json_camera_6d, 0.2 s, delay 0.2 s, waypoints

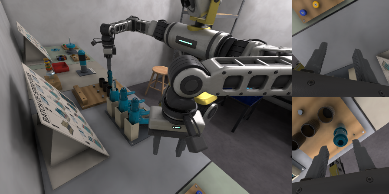R -230 -196 910, -8 83 55, -16 -56 81, 44. L 54 136 370, -8 83 56, -99 -10 0, 48. Base. Camera 497, 8 -83 -56
{"right": {"position": [-0.230, -0.196, 0.910], "rotation": [-0.983, 0.023, -0.180, -0.162, -0.560, 0.812], "gripper": 0.044}, "left": {"position": [0.054, 0.136, 0.370], "rotation": [-0.057, 0.555, -0.830, -0.995, -0.100, 0.001], "gripper": 0.048}, "base": [0.000, 0.000, 0.000]}

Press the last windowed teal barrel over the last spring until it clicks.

{"right": {"position": [-0.230, -0.194, 0.914], "rotation": [-0.984, 0.022, -0.179, -0.160, -0.563, 0.811], "gripper": 0.044}, "left": {"position": [0.054, 0.135, 0.369], "rotation": [-0.057, 0.554, -0.830, -0.995, -0.099, 0.002], "gripper": 0.048}, "base": [-0.001, 0.000, 0.000]}
